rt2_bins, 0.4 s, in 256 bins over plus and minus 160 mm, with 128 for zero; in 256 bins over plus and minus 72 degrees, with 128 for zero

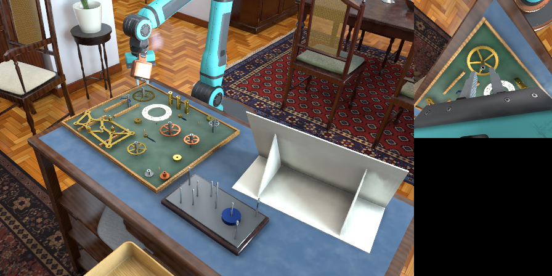R 500 -30 84, 0 1 -100, -77 63 1, 28. Base. Camera 1453 913 820, -66 -43 -61, -56 82 3

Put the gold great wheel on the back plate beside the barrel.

0 128 128 128 128 128 128 190 128 128 128
